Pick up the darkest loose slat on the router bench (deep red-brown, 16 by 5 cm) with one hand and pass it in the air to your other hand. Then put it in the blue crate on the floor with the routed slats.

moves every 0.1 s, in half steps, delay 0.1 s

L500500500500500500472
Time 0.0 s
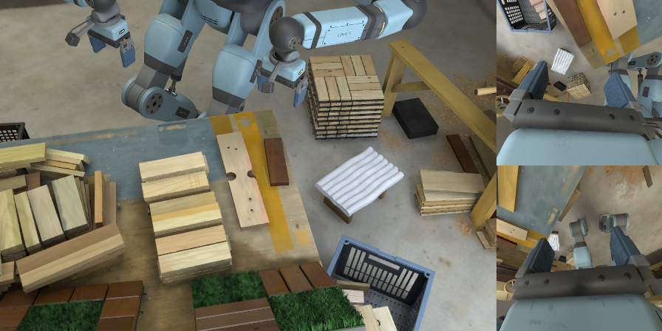C550 R417717525500600500417500556094e342687588 L526722496500600500417500556094e609693549

L502504499500502502500
L504512499501506502500
L509526498502512507500
L513540497503520511500
L519552497505526514500
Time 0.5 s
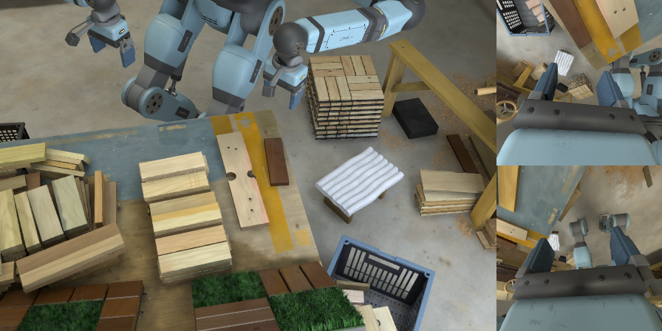C550 R417717525500600500417500556094e342687588 L527726496496600501421496561066e610696552

L522562495507530514500
L522566493506532516500
L522564493506532516500
L517558492503532511500
L507552489500532506500
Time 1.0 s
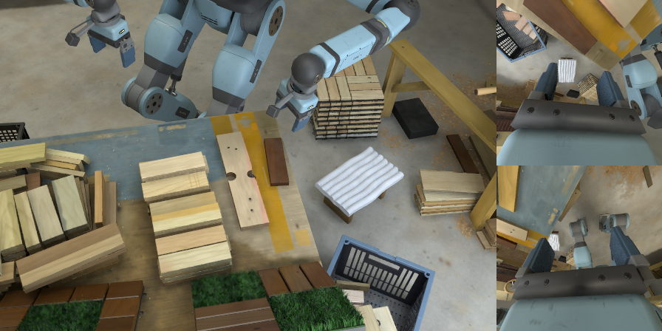C550 R417717525500600500417500556094e341687588 L534745494483598511446482582066e610704562

L495542486496532499500
L485536484489532493500
L480530481486532488500e496462450
L478528480487532486500
L478526480488530489500
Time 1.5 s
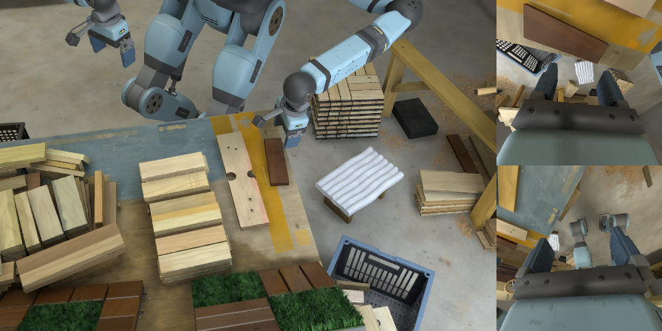C550 R417717525500600500417500556094e342687588 L530755490493600507474492596066e609697551

L480522483488528491500
L484516488490520491500
L489510493493512494500
L495504497496508499500
L499502498500504500500
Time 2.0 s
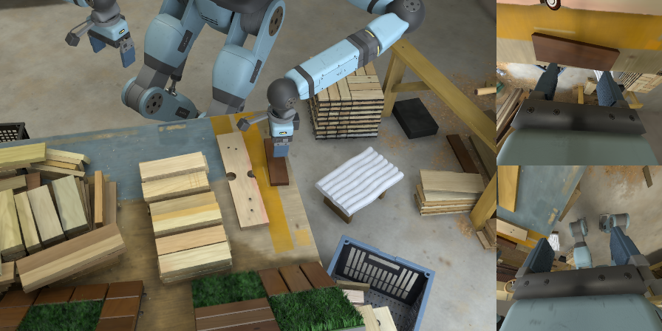C550 R417717525500600500417500556094e342687588 L526759487500600500490500599066e607693543

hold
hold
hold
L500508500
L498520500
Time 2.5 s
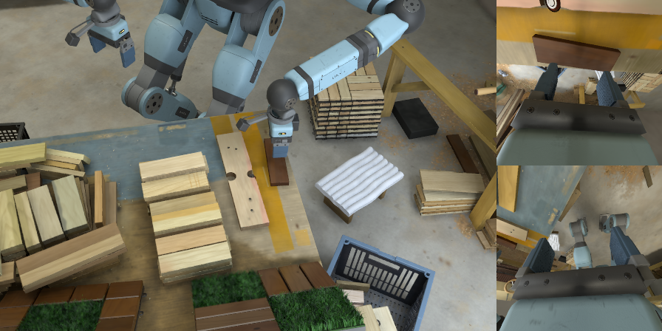C550 R417717525500600500417500556094e341687588 L526760486500600500491500600066e606693543

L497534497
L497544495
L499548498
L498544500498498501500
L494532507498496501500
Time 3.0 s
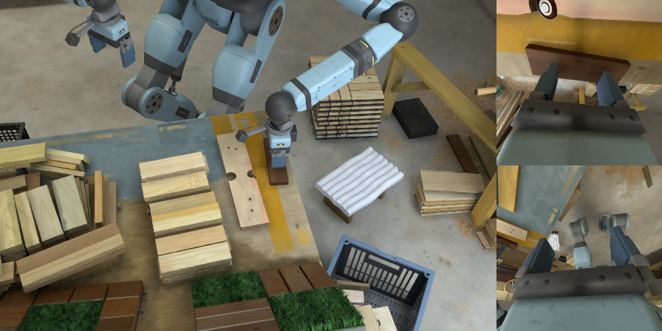C550 R417717525500600500417500556094e342687588 L525771486500600500490500600066e604701544

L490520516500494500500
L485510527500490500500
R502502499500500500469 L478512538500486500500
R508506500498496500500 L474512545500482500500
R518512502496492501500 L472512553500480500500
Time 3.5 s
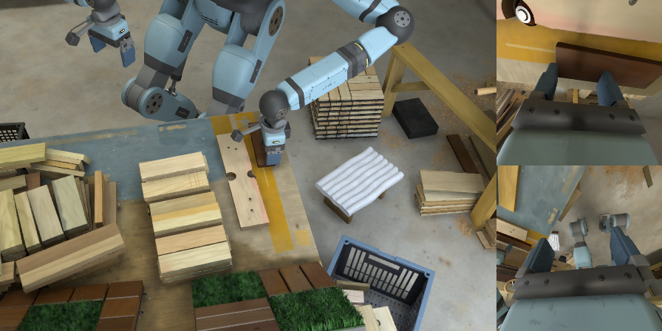C550 R418717525500600499416501555082e342687588 L520772493500600500479500598066e603705546

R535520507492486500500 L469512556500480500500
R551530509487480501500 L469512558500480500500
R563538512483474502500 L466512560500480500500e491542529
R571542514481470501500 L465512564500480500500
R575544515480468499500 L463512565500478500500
